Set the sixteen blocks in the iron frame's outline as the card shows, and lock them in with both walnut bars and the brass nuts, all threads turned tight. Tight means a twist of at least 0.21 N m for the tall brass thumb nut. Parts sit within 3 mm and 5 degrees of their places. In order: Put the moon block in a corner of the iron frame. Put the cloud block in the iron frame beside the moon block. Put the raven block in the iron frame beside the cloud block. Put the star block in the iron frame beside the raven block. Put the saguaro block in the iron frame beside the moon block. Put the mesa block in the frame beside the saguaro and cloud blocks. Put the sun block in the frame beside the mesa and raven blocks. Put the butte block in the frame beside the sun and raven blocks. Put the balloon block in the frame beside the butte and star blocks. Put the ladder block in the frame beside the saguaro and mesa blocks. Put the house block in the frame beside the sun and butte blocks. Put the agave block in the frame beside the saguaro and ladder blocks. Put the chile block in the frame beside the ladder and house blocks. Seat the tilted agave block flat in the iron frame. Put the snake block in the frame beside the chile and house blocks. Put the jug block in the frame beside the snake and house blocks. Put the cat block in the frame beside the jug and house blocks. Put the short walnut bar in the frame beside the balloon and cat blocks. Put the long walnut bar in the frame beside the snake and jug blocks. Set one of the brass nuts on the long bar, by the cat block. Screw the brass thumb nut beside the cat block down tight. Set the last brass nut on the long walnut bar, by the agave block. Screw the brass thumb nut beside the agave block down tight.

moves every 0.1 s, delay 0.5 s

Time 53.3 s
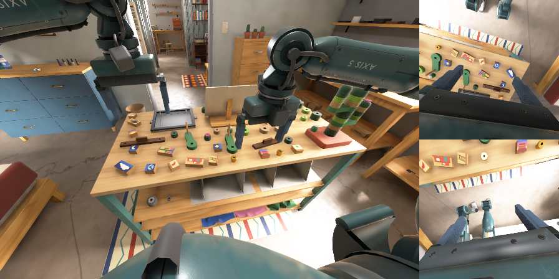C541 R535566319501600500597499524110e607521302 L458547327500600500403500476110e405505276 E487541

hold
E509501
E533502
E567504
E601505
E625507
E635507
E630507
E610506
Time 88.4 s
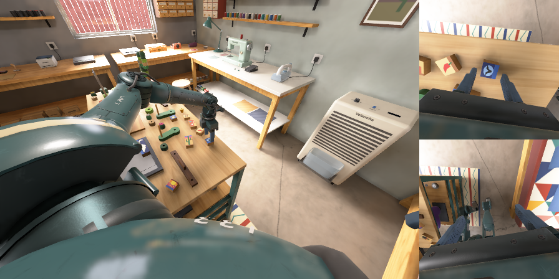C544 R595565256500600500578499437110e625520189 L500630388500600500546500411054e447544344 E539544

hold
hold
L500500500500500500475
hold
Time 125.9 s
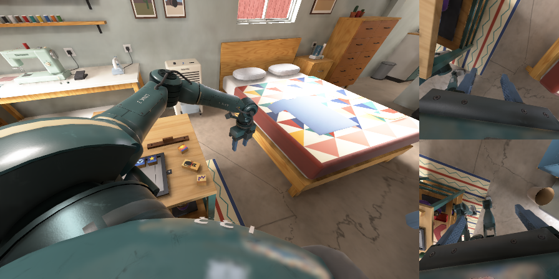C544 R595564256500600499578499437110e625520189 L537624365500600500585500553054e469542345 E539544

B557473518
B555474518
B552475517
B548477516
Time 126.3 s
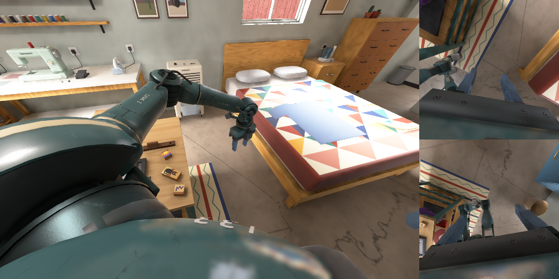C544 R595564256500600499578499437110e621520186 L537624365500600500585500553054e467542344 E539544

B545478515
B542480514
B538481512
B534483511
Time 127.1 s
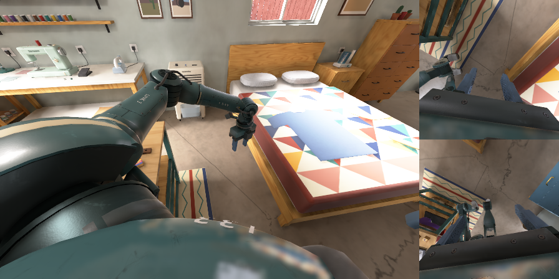C544 R595564256500600499578499437110e622520187 L537624365500600500585500553054e468543344 E539544

B513494505
B509496503
B505498501
hold
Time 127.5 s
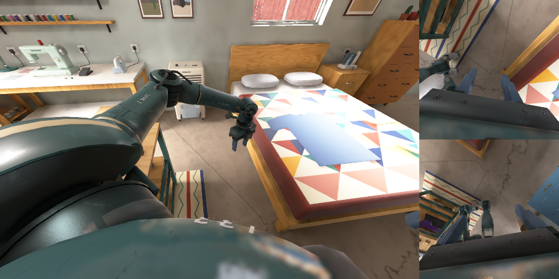C544 R595564256500600499578499437110e623520188 L537624365500600500585500553054e468543345 E539544

hold
hold
B502501501
B508503503
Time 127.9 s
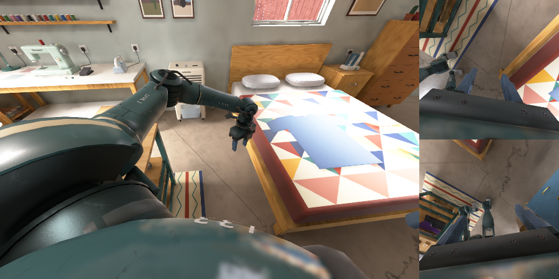C544 R595564256500600499578499437110e624520189 L537624365500600500585500553054e469543345 E539544

B517507505
B525512508
B533516510
B540518513
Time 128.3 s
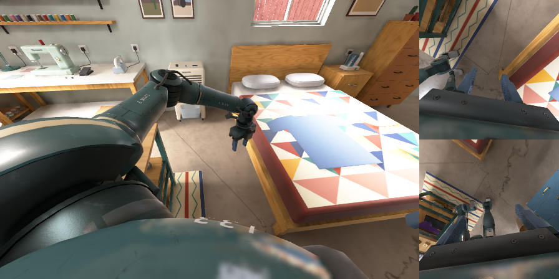C544 R595564256500600500578499437110e625520189 L537624365500600500585500553054e469543345 E539544

B546521515
B551524517
B555527518
B559528519
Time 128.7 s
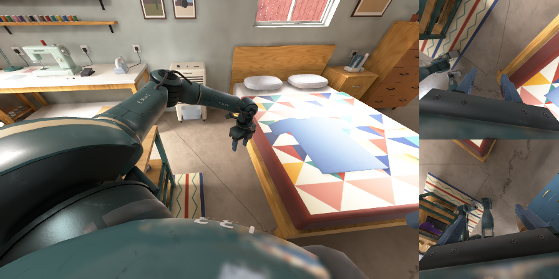C544 R595564256500600500578500437110e624520187 L537624365500600500585500553054e469543344 E539544

B562530520
B564530521
B565531521
B564530521
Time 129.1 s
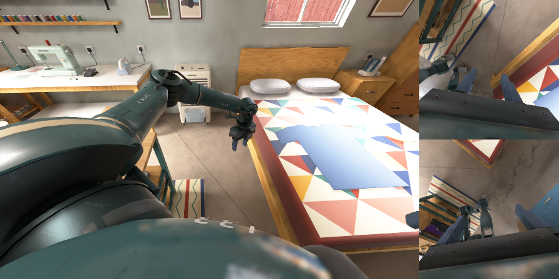C544 R595564256500600500578499437110e623520185 L537624365500600500585500553054e469543342 E539544

B561530520
B559528519
B555526518
B551524517
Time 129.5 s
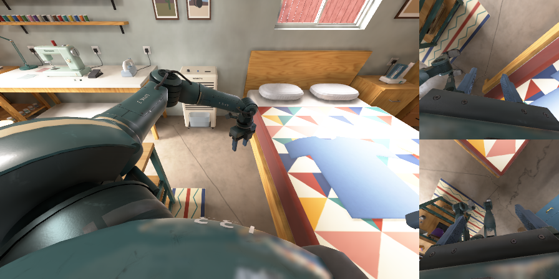C544 R595564256500600500578499437110e623520184 L537624365500600500585500553054e469543342 E539544

B546522515
B540519512
B532515510
B525511508
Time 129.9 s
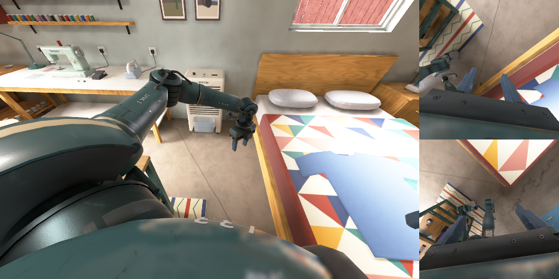C544 R595564256500600499578499437110e624520185 L537624365500600500585500553054e469543342 E539544

B516507506
B508504503
hold
hold
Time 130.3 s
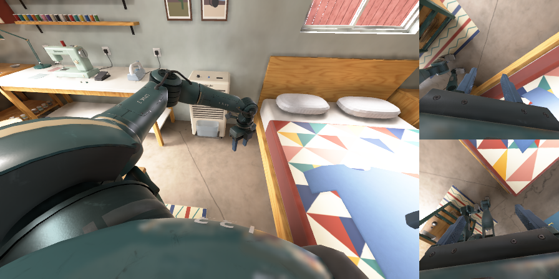C544 R595564256500600499578499437110e625520189 L537624365500600500585500553054e469543345 E539544

hold
hold
hold
hold
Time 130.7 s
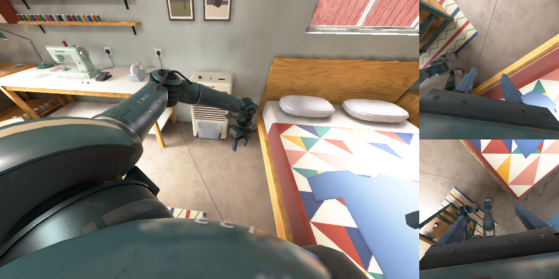C544 R595564256500600499578499437110e624520189 L537624365500600500585500553054e469543345 E539544

hold
B501500501
B504500504
B508501508
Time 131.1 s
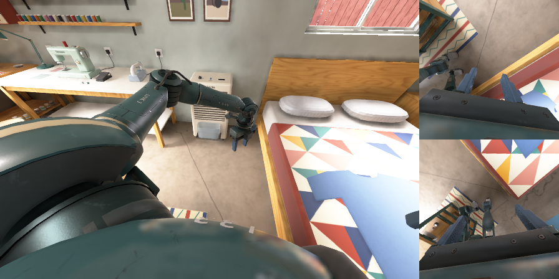C544 R595564256500600500578499437110e625520189 L537624365500600500585500553054e469543345 E539544

B512501513
B516502517
B520502521
B524503525
B527503530
B531503534
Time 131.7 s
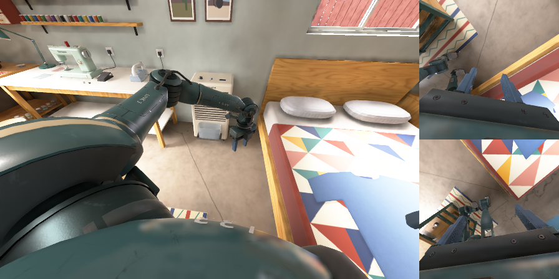C543 R595564256500600500578499437110e625520189 L537624365500600500585500553054e469543345 E539544

B534504537
B538505541
B542505544
B545506548
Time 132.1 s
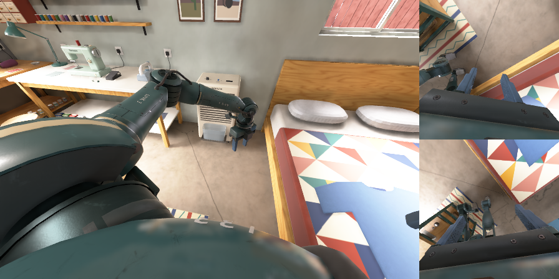C544 R595564256500600500578499437110e625520189 L537624365500600500585500553054e469543345 E539544

B548506552
B551507555
B554508558
B557508561
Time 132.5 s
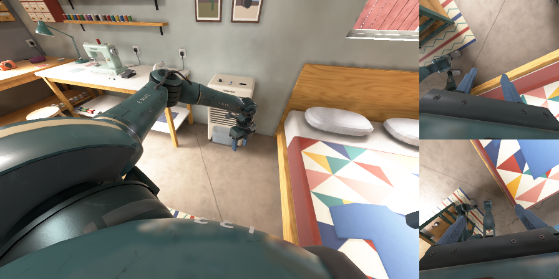C544 R595564256500600500578499437110e624520189 L537624365500600500585500553054e469543345 E539544

B560508564
B562509567
B564510569
B566510571
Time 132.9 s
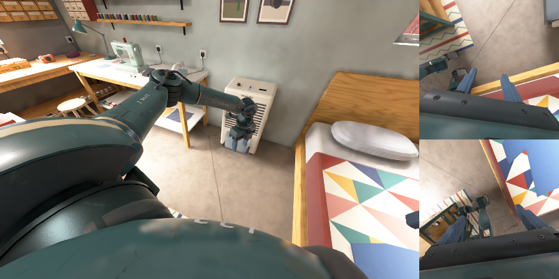C544 R595564256500600500578499437110e625520189 L537624365500600500585500553054e469543345 E539544

B568511573
B570511576
B571511577
B573511579
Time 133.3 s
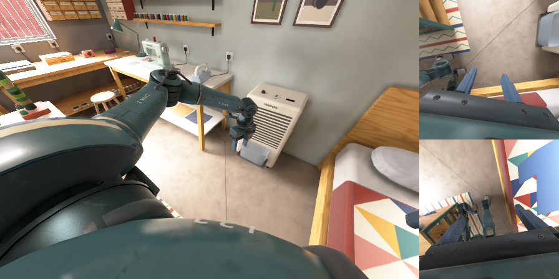C544 R595564256500600500578500437110e624520189 L537624365500600500585500553054e469543345 E539544

B574512579
B575512581
B576512582
B576512582
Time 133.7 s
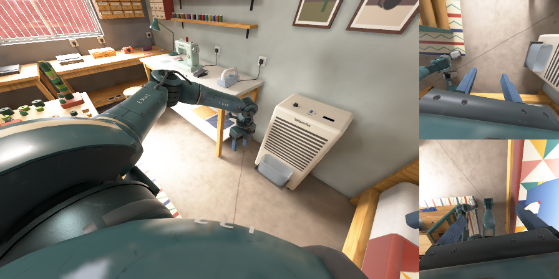C544 R595564256500600499578500437110e624520189 L537624365500600500585500553054e469543345 E539544

B576513582
B576513582
B577513583
B577512583
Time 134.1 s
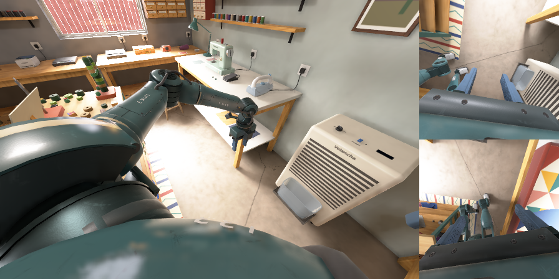C544 R595564256500600500578500437110e624520189 L537624365500600500585500553054e469543345 E539544

B576512582
B574512581
B574512580
B573511579
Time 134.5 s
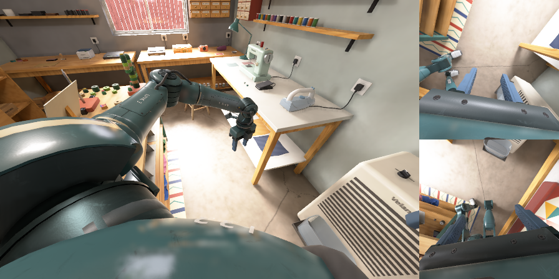C544 R595564256500600499578499437110e624520189 L537624365500600500585500553054e469543345 E539544

B572511578
B571511576
B569511574
B567510572
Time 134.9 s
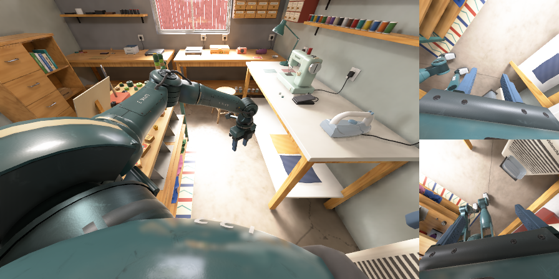C544 R595564256500600499578500437110e624520189 L537624365500600500585500553054e469543345 E539544

B565510571
B563509568
B561509565
B558508562
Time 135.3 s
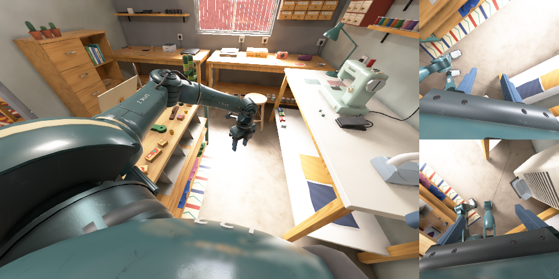C544 R595564256500600499578499437110e624520189 L537624365500600500585500553054e469543345 E539544

B556508560
B552507557
B550507554
B547506550
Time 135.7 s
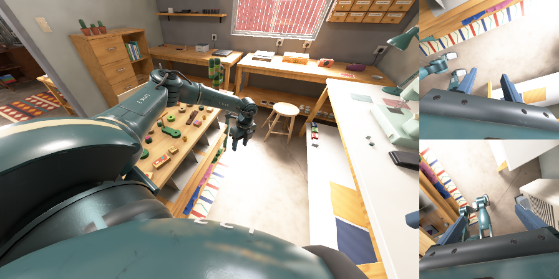C544 R595564256500600499578499437110e624520189 L537624365500600500585500553054e469543345 E539544

B544506547
B540505543
B536504539
B532504535
